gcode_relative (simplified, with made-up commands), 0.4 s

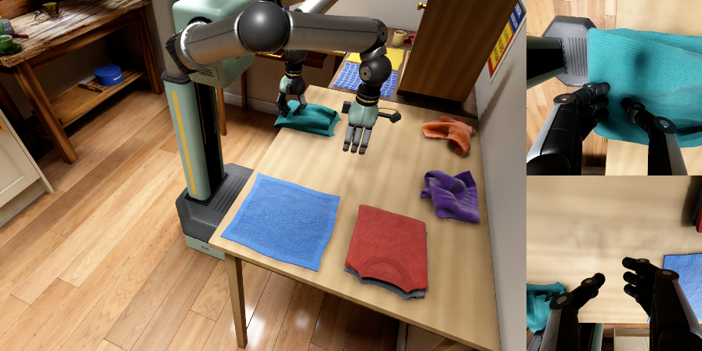R 580 -197 909, -1 0 -100, 9 -100 0, 26, tips 0 -23 145, 23 20 147, 0 21 147, -23 21 147. L 310 15 827, -1 0 -100, 100 0 -1, 17, tips 0 19 145, 23 -15 146, 0 -16 146, -23 -14 146. Base. Camera 616 -996 1508, -27 66 -70, 92 39 1

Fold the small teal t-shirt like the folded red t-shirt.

T2 G91 G1 X3.5 Y1.3 Z34.7 A-0.2 B-3.3 C-0.4 S92.8
T2 M100 (thumb) 0.0 36.3 -0.1
T2 M100 (index) 0.0 -38.0 0.0
T2 M100 (middle) 0.0 -38.1 0.1
T2 M100 (ring) 0.0 -34.6 0.9
